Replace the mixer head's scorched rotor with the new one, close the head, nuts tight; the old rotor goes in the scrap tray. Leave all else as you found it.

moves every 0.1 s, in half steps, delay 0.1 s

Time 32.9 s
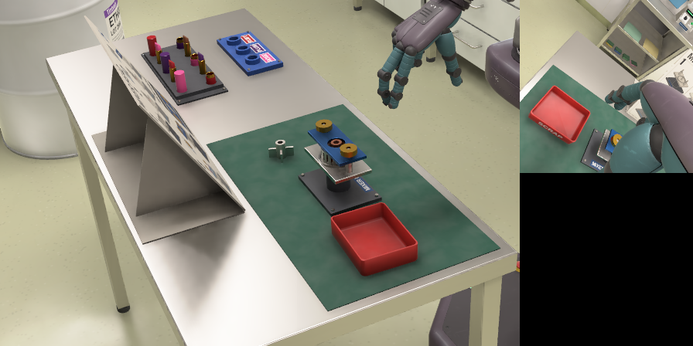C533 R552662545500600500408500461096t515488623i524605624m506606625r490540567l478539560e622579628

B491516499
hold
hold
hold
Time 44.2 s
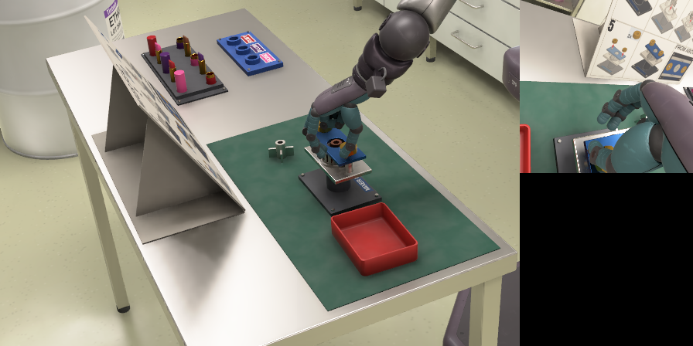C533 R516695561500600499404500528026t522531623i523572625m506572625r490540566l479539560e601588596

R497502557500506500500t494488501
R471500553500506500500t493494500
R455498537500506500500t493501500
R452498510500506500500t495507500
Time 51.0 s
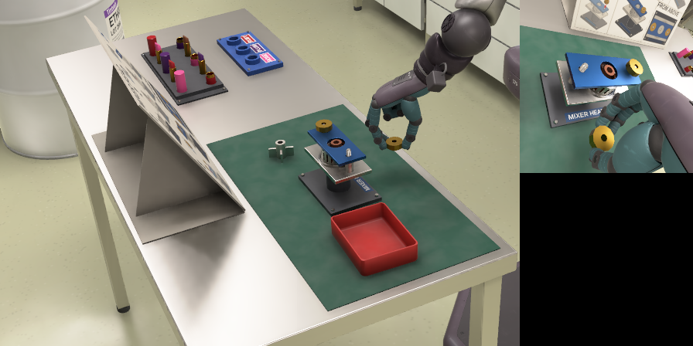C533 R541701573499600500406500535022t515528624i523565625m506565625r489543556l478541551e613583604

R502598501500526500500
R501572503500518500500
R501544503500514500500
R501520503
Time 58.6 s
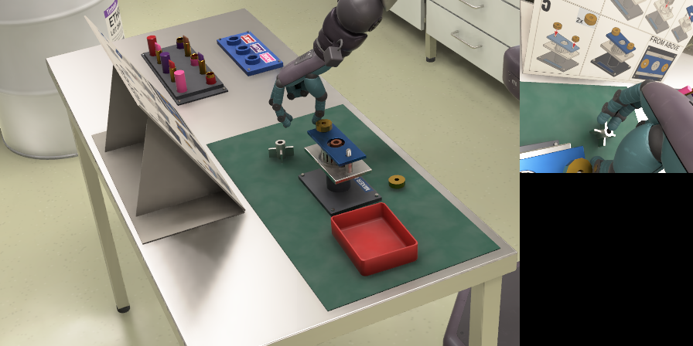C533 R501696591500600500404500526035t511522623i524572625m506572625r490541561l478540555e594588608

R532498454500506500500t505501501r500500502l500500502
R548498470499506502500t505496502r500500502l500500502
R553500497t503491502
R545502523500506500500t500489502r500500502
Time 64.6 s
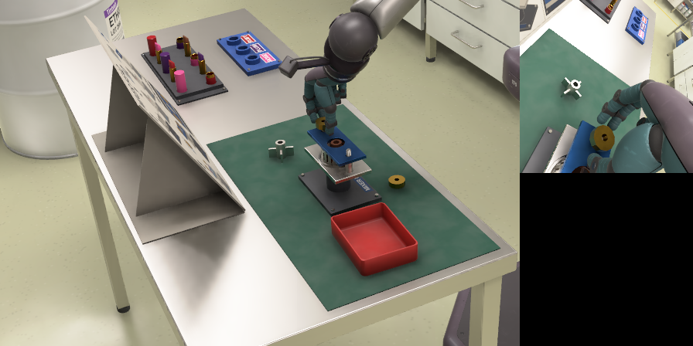C533 R512695586500600500468500595036t515521624i524572625m506572625r490541566l478539559e591595591

hold
Rt500505500i500496500m500496500
R501500503
Rt500505500i500496500m500496500
Rt500505500i500496500m500496500
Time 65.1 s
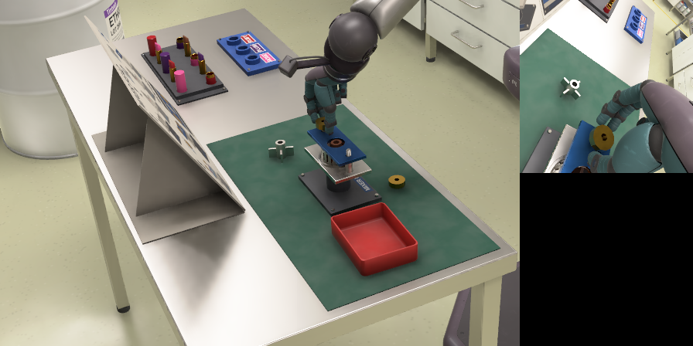C533 R512695586500600500468500595030t515525625i524569625m506569625r490541566l478539559e591595591

Rt500505500i500496500m500496500
Rt500499500i500501500m500496500
Rt500508498i500497499m500498499r500500499
Rt501516495i499493498m500494497r500500497l501500498
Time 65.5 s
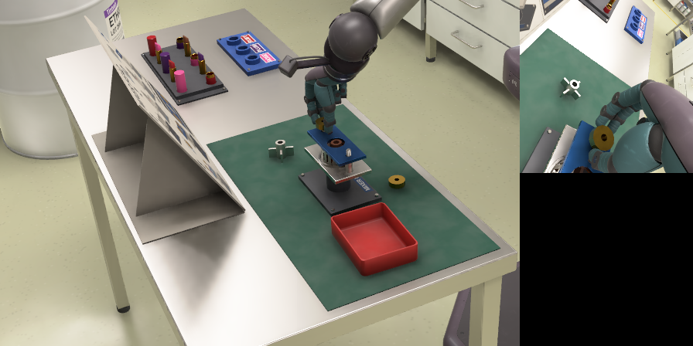C533 R512695586500600500468500595025t515527625i524567626m506567626r490541566l478539559e591595591

R501500503500494500500t502523492i499490497m500492496
R501498503500464500500t502521493m500491496r500500497l501500497
R499498504500428500500t502521493i499490497m500490496r500500497
R501498506500400500500l501500498
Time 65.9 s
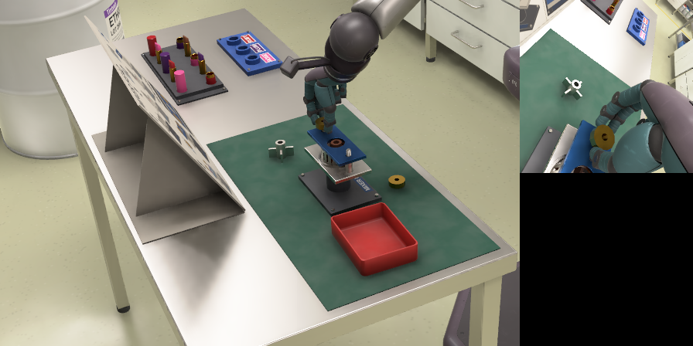C533 R512695586500600500463500593022t515529624i524566625m506567625r490541563l479540557e592594591

R502498504499390502500r500500497l500500498
R501498503499388502500
R501496503499396502500i498491498m499490497r500500497l500500498
R501494503500426500500
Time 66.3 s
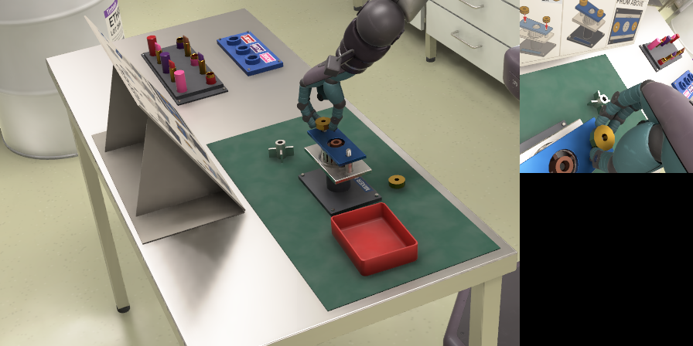C533 R512695586500600500416500554022t515529624i524565625m507566625r490540560l479540554e600587600

R501490503r500501497l500501498
hold
hold
Rr499501499l500501499
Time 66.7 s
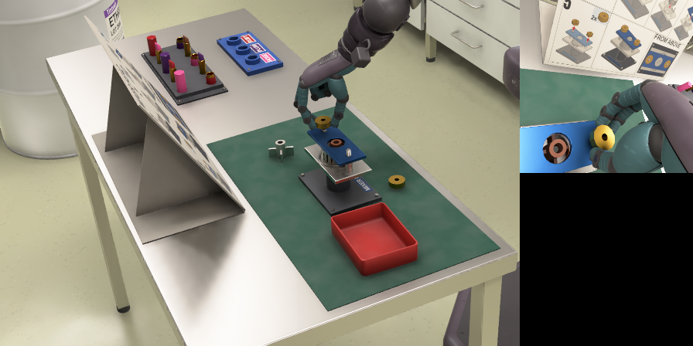C533 R512694586500600500403500524022t515529624i524566625m506566625r490541557l479540552e602585606

hold
hold
R501488503499502502500t503519494m500491496r500501499
R503476502500506500500t503518495i499492498m500492497
R520458506500510500500t502517495
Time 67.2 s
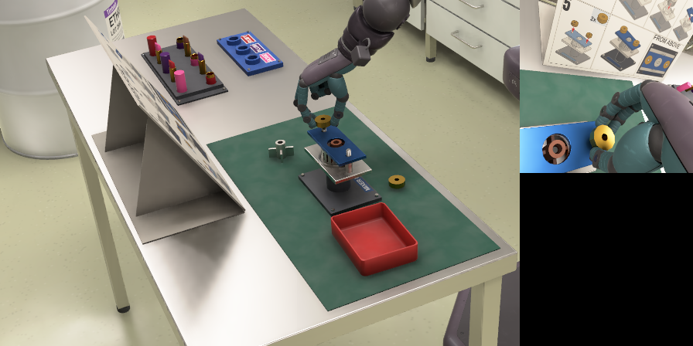C533 R512693586500600500403500525022t515529624i524566625m506566625r490542556l478541551e602585607

R542454509500516500500
R578476517500520500500t501516495
R605514524500526500500t501516496
R623562526500530500500i498492498
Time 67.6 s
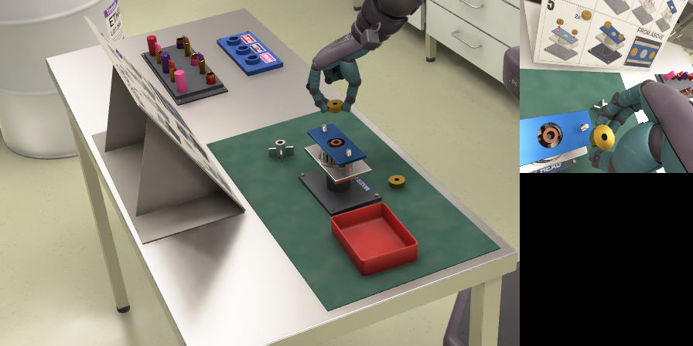C533 R518687587500600500406500533022t516529624i524566625m506566625r490543556l478541551e610582610

R622594528500534500500
R603612523500532500500e477510462
R577616519500530500500
R545610512498526499500
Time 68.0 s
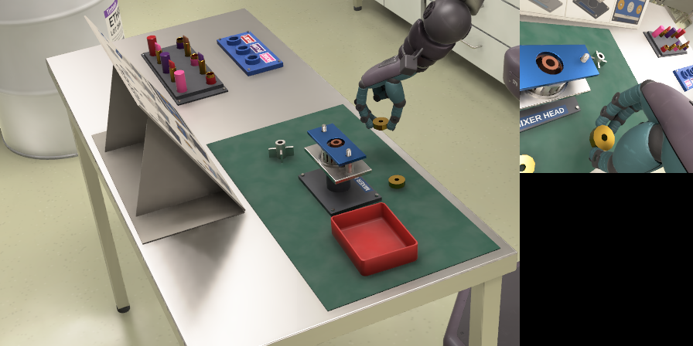C533 R538701591499600500413499550023t515528624i523566625m506566625r490543556l478541551e613582608

R521600505498522499500
R506572502500518500500
R502546501500512500500
R501520503
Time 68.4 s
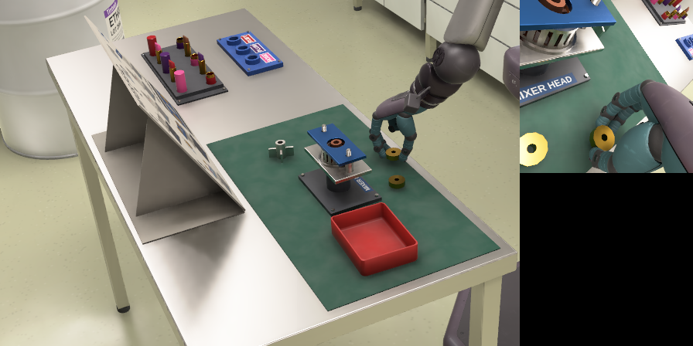C533 R543719592500600500421500562023t515528624i523566625m506566625r490543556l478541551e603588595

hold
hold
Rt501515496i499493498m500493498
hold
Rt501512497i499495498m500495498
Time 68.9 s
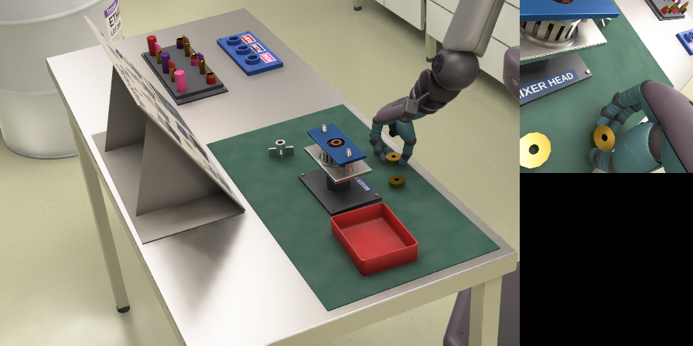C533 R543721592500600500422500563023t515528624i523566625m506566625r490543556l478541551e601590592

Rt500504499i500498499m500498499
Rt500499500i500501500m500501500
Rt500497500i500503500m500503500
Rt500495500i500505500m500505500
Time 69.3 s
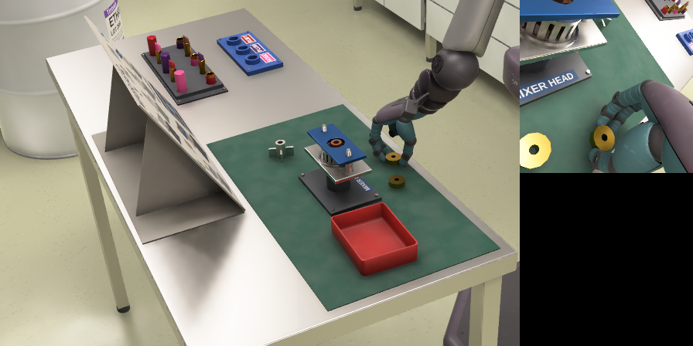C533 R543721592500600500422500563025t515527625i524567625m506567625r490543556l478541551e601590592

Rt500482500i500517500m500517500r500500503l500499502
Rt500480500i500519500m500518500r500499504l501498505
Ri500514500r500498507l500499504
Ri500506500r500499504
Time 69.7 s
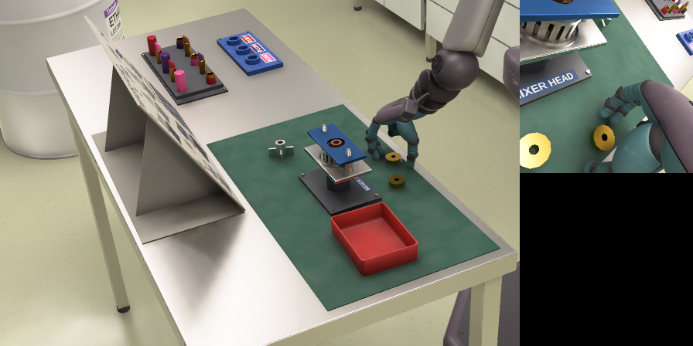C533 R543721592500600500422500563059t515510625i524584625m506584625r490542559l478540554e601590592

Rt500498500r500500504l500500502
Rr500500502
Rr500500502
Rr500500502l500500502
R502488501500496500500r500500502
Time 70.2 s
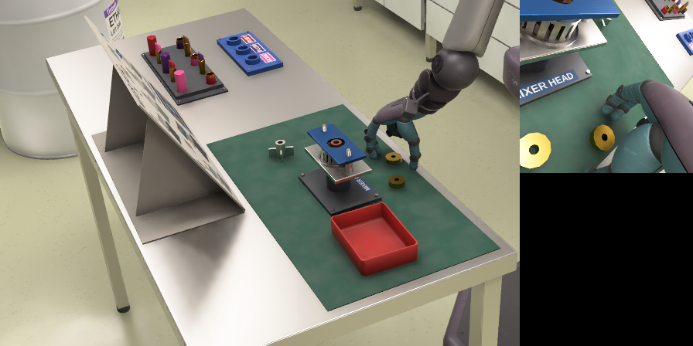C533 R543721592500600500422500563067t515506625i524587625m506587625r490541564l478540557e601590592

R501472503500488500500
R501444503500476500500r500499501l501500501
R501422503500466500500
R494404498500456500500
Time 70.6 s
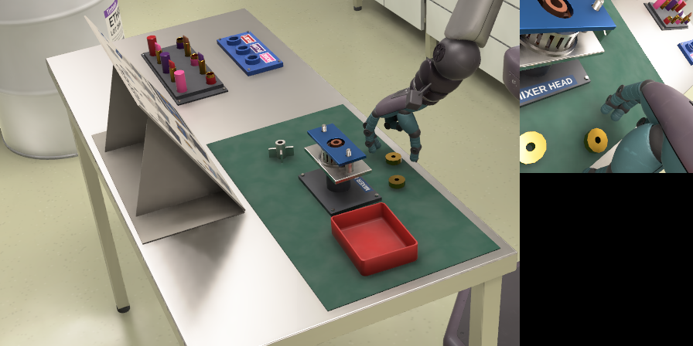C533 R543715592500600500417500556066t515506625i524587625m506587625r490540566l478540559e604587596

R483398493500448500500l500499501
R464396485500442500500
R450400478500440500500
R434418472500438500500
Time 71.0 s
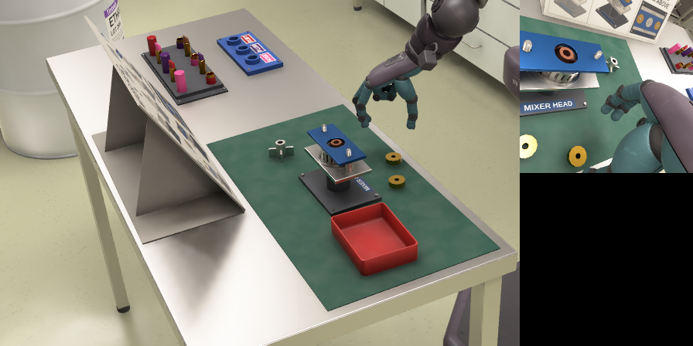C533 R540698590500600500404500528066t515506625i524587625m506587625r490540566l478539560e617581612

R426440466500438500500
R420466464500438500500
R420486464499440502500
R425504468499446502500
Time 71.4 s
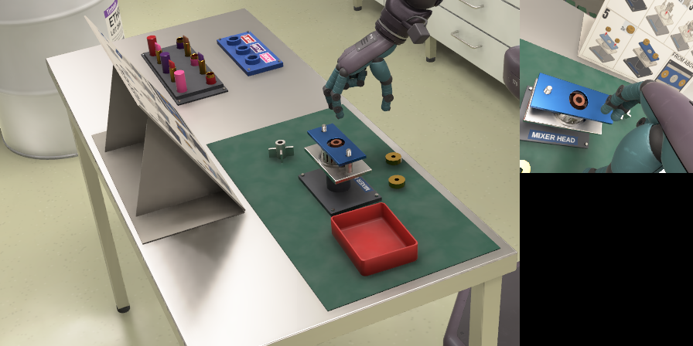C533 R527688584501600500400501492066t515506625i524587625m506587625r490540566l478539560e618580616

R432518472499452502500
R449536479499464502500
R464546485499474502500
R484538491
